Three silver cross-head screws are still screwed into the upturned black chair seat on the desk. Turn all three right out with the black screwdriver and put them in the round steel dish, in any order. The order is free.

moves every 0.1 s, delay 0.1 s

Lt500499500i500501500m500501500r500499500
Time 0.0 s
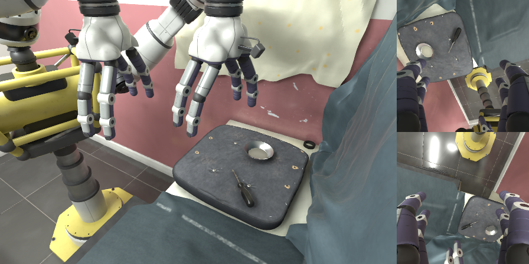C536 R446574386500600500524500597202t529383735i529616735m471616735r471384735e336512350 L514574383500600500424500435202t529617735i529383735m471383735r471617735e491518496

R497500499 L501501500500498500500t500488500i500512500m500512500r500488500
R493500497 L503503500499496500500
R486500494 L505506499499491499500t500490500i500511500m500511500r500489500
R478499490e479494485 L508510499498486498500t500494500i500511500m500511500r500489500
R468499485e470492479 L510514499498480497500t500495500i500511500m500511500r500489500
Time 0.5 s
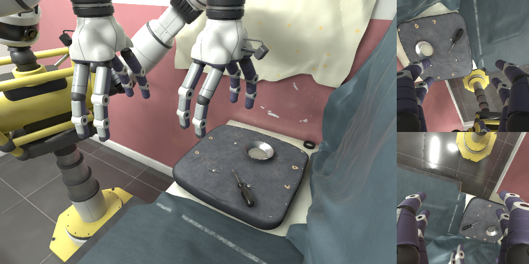C536 R442574385500600500524500597202t529383735i529616735m471616735r471384735e334511347 L516576383501600499431500427181t529604735i529397735m471397735r471603735e491518496

R461499482e463492474 L512518500498476496500t500494500i500511500m500511500r500489500e505503508
R455500479e459493472 L513520499497472496500t500493500i500511500m500511500r500489500e508507507
R453500478e456496472 L514522499497471496500t500492500i500511500m500511500r500489500e511511504
R451499478e457498473 L513521499498471495500t500492500i500511500m500511500r500489500e508509500
R451498478e457499475 L512521498499471495500t500492500i500511500m500511500r500489500e504505496
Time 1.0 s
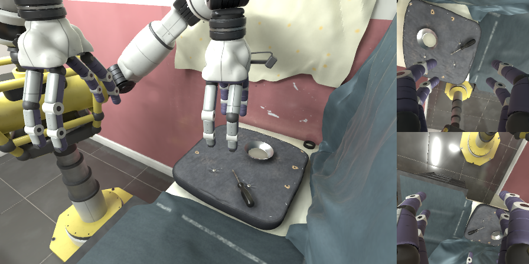C536 R417574373502600499524500597202t529383735i529616735m471616735r471384735e307507330 L524588383511599498481500402149t529591735i529417735m471417735r471583735e495521499

R452499478e458501477 L511522498500471495500t500491500i500511500m500511500r500489500e505508491
R454500478e460503480 L511522498501471494500t500491500i500511500m500511500r500488500e503506487
R460500481e466504484 L511523498501471494500t500491500i500512500m500512500r500488500e499504483
R467499485e474504488 L508521497502471495500t500490500i500512500m500512500r500488500e502509480
R477499489e483503492 L508522497502471495500t500490500i500512500m500512500r500488500e501509475
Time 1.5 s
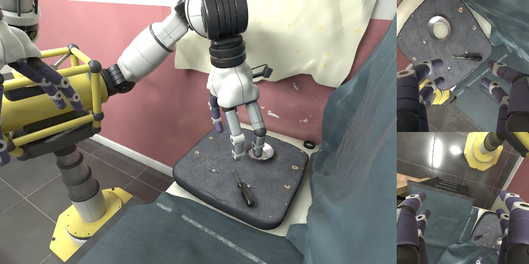C536 R395574363502600500524499597202t529383735i529616735m471616735r471384735e287508321 L530599382519598506532500405120t529578735i529433735m471433735r471567735e496523494

R486500492e490501496 L509523496503470495500t500490500i500512500m500512500r500488500e496505471
R492500496 L508523495504471496500t500489500i500512500m500512500r500488500e492504467
L508522494504470496500t500489500i500512500m500512500r500488500e491506464
L508523494504471496500t500488500i500512500m500512500r500488500e492509463
L508522493505471496500t500488500i500513500m500513500r500487500e498520463
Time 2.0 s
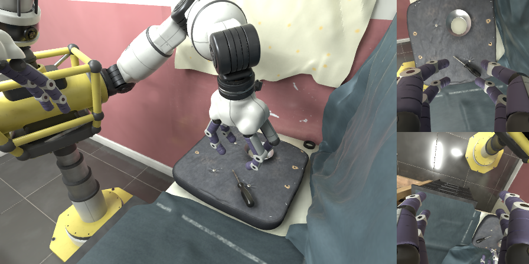C536 R390574361500600500524500597202t529383735i529616735m471616735r471384735e281508318 L535612380516595525583501444081t529558735i529453735m471453735r471547735e493529474

R500500500 L507522492505471497500t500488500i500506500m500506500r500494500e503529463
L507523492505471498500t500487500i500506500m500506500r500495500
L508523492505472498500t500487500
L508522491505473498500t500494498i500512497m500512497r500488497
L507520491505475499500t500496500i500501500m500501500r500499500
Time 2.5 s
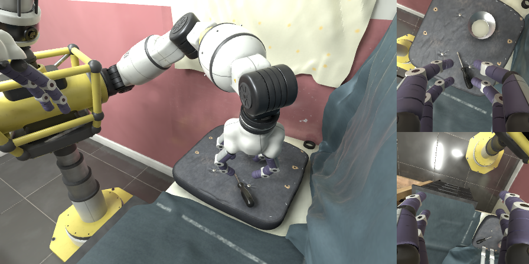C536 R389574361500600500524500597202t529383735i529616735m471616735r471384735e281508319 L538622377503593538600501491052t529540735i529462735m471462735r471538735e493541458

L506517493504480499500
L504511496503486499500i500495501
L502507497502492499500
L502504498501496499500m500499500
L501502499
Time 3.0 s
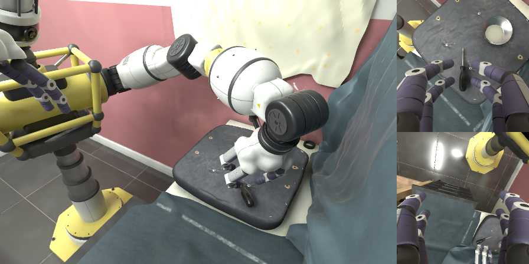C536 R390574361500600500524500597202t529383735i529616735m471616735r471384735e281508319 L539629374490590542598500522050t529538735i529462734m471463735r471537735e492556443

hold
hold
L500501500
L500504500
L501509500
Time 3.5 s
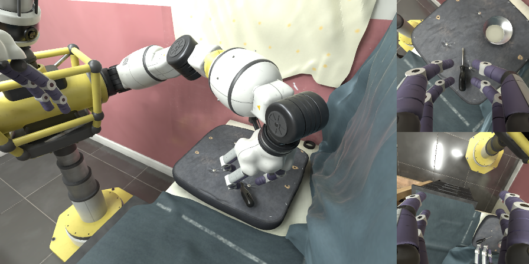C536 R389574361500600500524500597202t529383735i529616735m471616735r471384735e281508318 L540630374491590542598500522050t529538735i529462734m471462735r471538735e492556443

L501516500
L501521500e510512504
L500521501
L501518501
L500512500
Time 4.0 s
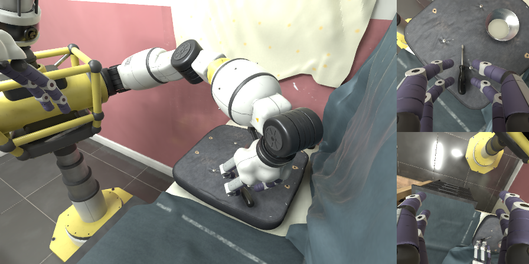C536 R389574361500600500524500597202t529383735i529616735m471616735r471384735e281508318 L540640375491590543598500522050t529538735i529462734m471462735r471538735e495561444

L500507499
hold
hold
L500500500
hold
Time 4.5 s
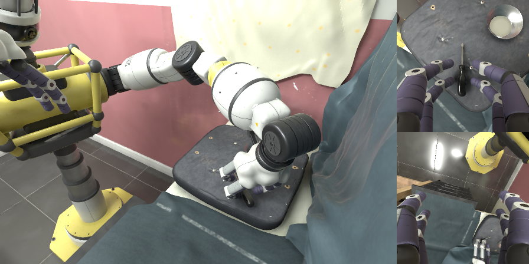C536 R389574361500600500524500597202t529383735i529616735m471616735r471384735e281508318 L540641374491590542598500522050t529538735i529462734m471462735r471538735e496561444

hold
L500500500
L500502500
L500503500
L500503500
L500502500
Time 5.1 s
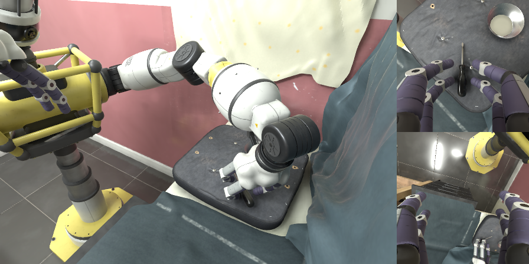C536 R390574361500600500524500597202t529383735i529616735m471616735r471384735e281508318 L540643374491590542598500522050t529538735i529462734m471462735r471538735e496562445

L500502500
L500502500
L500500500
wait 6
L500499501501499501500
hold
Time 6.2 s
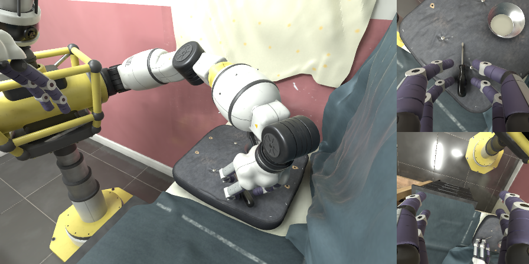C536 R389574361500600500524500597202t529383735i529616735m471616735r471384735e281508318 L540643374491590542598500522050t529538735i529462734m471463735r471538735e496562445

hold
hold
Lm500507501r500493501
Lm500514496r500486496
Lm500514496r500486496
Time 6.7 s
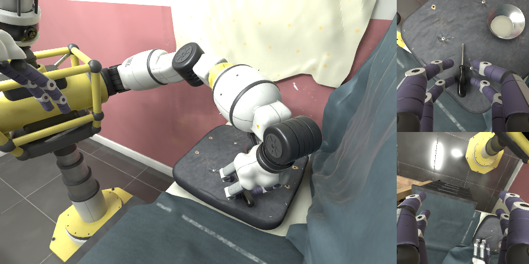C536 R390574361500600500524500597202t529383735i529616735m471616735r471384735e281508318 L540643375490590543597500523050t529538735i529462734m471469734r471531734e496563444

Lm500514495r500486495
Lm500514495r500486495
Lm500513495r500487495
Lm500513495r500487495
hold
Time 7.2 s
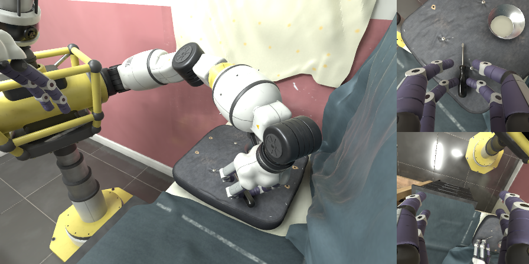C536 R389574361500600500524500597202t529383735i529616735m471616735r471384735e281508318 L540643375490590543597500523050t529538735i529462734m471477731r471523731e496563444

hold
L499500500500501500500
L496501500500503500500
L492500500500504500500
L488500500500506500500
L485500501500508500500
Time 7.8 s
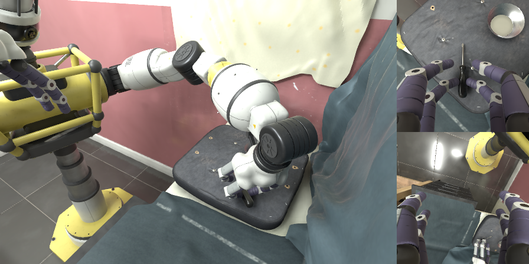C536 R389574361500600500524500597202t529383735i529616735m471616735r471384735e281508318 L538642375492590543598500518050t529538735i529462734m471478731r471522731e496560446

L483500501500508500500
L483500501500508501500
L483500501500509501500
L483501500500509501500
L482500501500508501500
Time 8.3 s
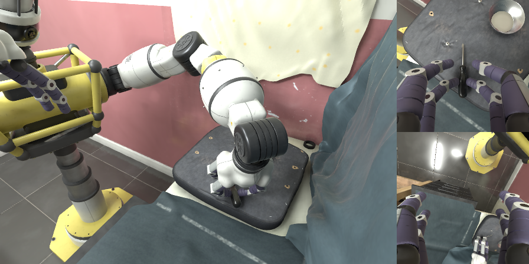C536 R390574361500600500524500597202t529383735i529616735m471616735r471384735e281508318 L530642375499590544600499503050t529538735i529462734m471478731r471522731e496554450

L483500501500508502500
L483500501500508502500
L483500500500508501500
L483500500500509501500
L484500501500508501500
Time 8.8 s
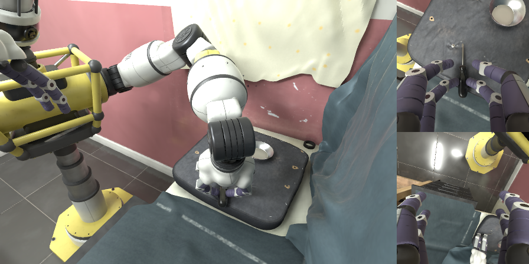C536 R390574361500600500524500597202t529383735i529616735m471616735r471384735e281508318 L521642375506590543599500486050t529538735i529462734m471478731r471522731e496549454

L487501501500506501500
L491500500500504501500
L494500500500503501500
L497501500
hold
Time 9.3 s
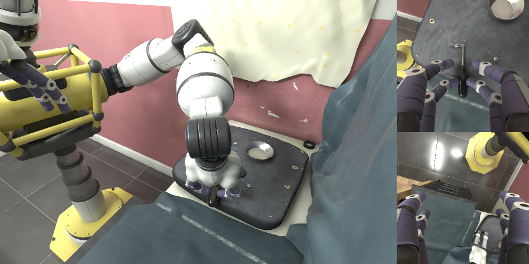C536 R390574361500600500524500597202t529383735i529616735m471616735r471384735e281508318 L515642375511590542597500475050t529538735i529462734m471479730r471522731e495546456

hold
Lm500494499r500506499
hold
Lm500494499r500506499
Lm500492499r500507499
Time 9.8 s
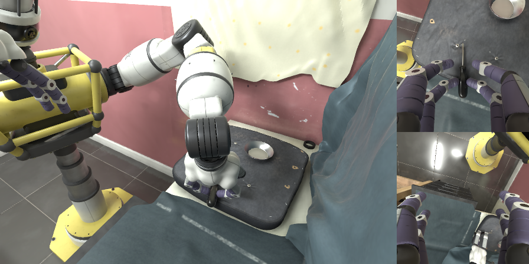C536 R389574361500600500524500597202t529383735i529616735m471616735r471384735e281508318 L515643375511590542597500475050t529538735i529462734m471475729r471525730e496546456

Lm500488503r500512503
Lm500488504r500512504
Lm500493503r500507503
Lm500495502r500504502
Lm500497502
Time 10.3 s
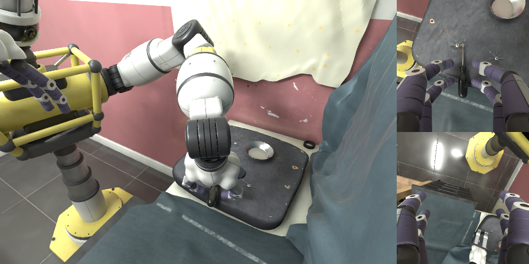C536 R389574361500600500524500597202t529383735i529616735m471616735r471384735e281508318 L515643375511590542597500475050t529538735i529462734m471460733r471540733e495546456

hold
Lr500501501
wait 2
L499499497501500499500
L498499494501500497500
L495499490502499495500
L494498488504499492500
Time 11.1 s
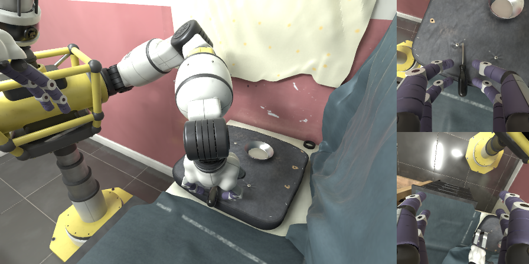C536 R390574361500600500524500597202t529383735i529616735m471616735r471384735e281508318 L514642374512590543597499475050t529538735i529462734m471458734r471542735e494546454

L493499488506499488500e474495470
L493501491507498485500
L492502494507497483500
L493504495508497482500
L494504496508497482500
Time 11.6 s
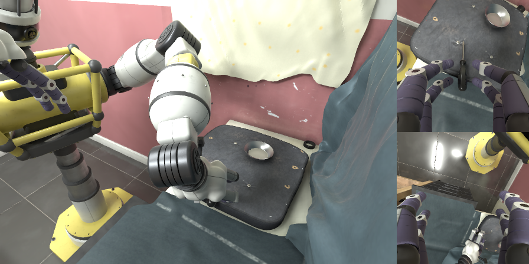C536 R390574361500600500524500597202t529383735i529616735m471616735r471384735e281508318 L512642369529580553596480478050t529538735i529462734m471458734r471542735e482545439

L494503496508496483500
L495502497507496485500
L495503497506496487500
L497503498505497489500
L498502498504498493500
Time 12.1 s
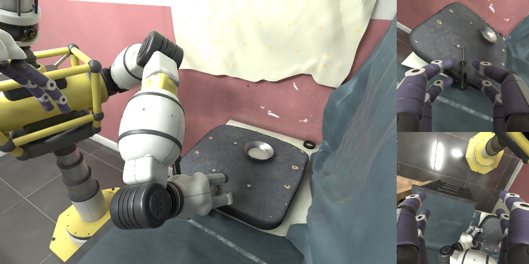C536 R390574361500600500524500597202t529383735i529616735m471616735r471384735e281508318 L509643368546560566587454482050t529538735i529462734m471458734r471542735e467551422

hold
hold
hold
hold
hold
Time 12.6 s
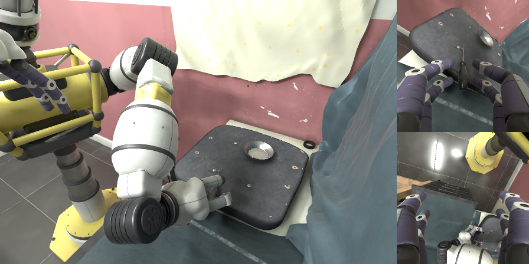C536 R389574361500600500524500597202t529383735i529616735m471616735r471384735e281508318 L509643368547556568585451481050t529538735i529462734m471458734r471542735e466553421

L501500500500499500500
L502500500
L502500499
hold
hold
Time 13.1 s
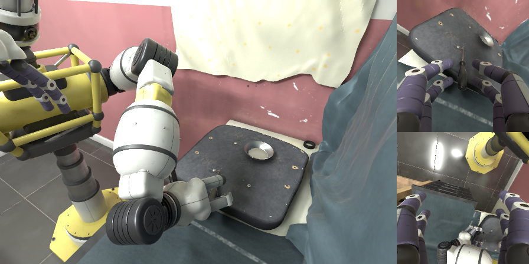C536 R389574361500600500524500597202t529383735i529616735m471616735r471384735e281508318 L510643368547556568585451482050t529538735i529462734m471458734r471542735e466553420

hold
Lt500488501i500507501m500506502r500494502
Lm500514497r500486497
Lt500486499i500508500m500514496r500486496
Lt500484497i500509499m500514496r500486496
Lt500484497i500510499m500514496r500486496
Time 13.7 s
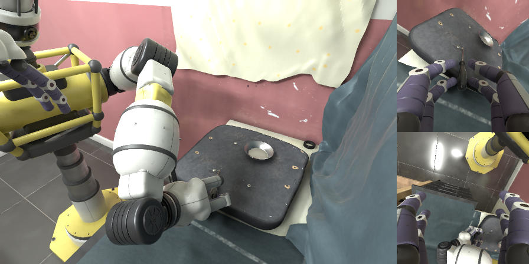C536 R390574361500600500524500597202t529383735i529616735m471616735r471384735e281508318 L510643368547556568585451482028t529523735i529470735m471471732r471529732e466553420

Lt500487497i500510499m500513495r500487495
Li500510499m500513495r500487495
Li500510498m500513495r500487495
Li500511497
Li500509497
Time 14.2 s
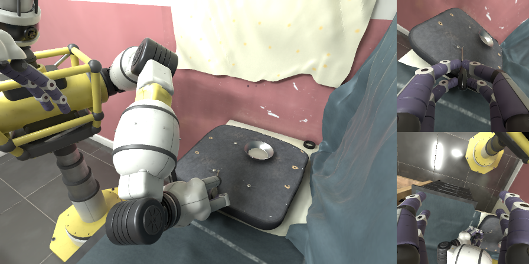C536 R390574361500600500524500597202t529383735i529616735m471616735r471384735e281508318 L510643368547556568585451482000t529508732i529485733m471476731r471524731e466553420

hold
hold
Lt500503502i500500501m500496503r500504503
Lt500503501i500501500
Lt500502501i500501500m500497502r500503502
Lt500501499i500504498m500505499r500495499
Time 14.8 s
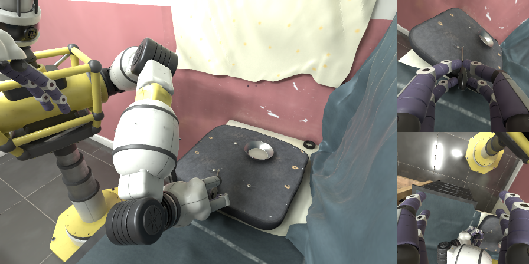C536 R389574361500600500524500597202t529383735i529616735m471616735r471384735e281508318 L510643368547556568585451482000t529512733i529487733m471473733r471527733e466553420

Lt500498498i500508496m500510497r500490497
Lt500507501i500494501m500501501r500499501
Lt500501501i500499501m500499501r500501501
Lt500499501i500500501m500500501
Lt500493498i500509497m500506498r500493497
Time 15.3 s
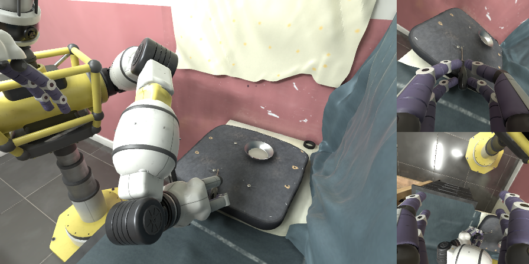C536 R389574361500600500524500597202t529383735i529616735m471616735r471384735e281508318 L510642368547556568585451482003t529515734i529486733m471474734r471526734e466553420

Lt500490496i500514494m500513495r500486495
Lt500507501i500493502m500508501r500492501
Lm500509502r500492502
Lm500509501r500491501
Lt500502501m500510500r500489499
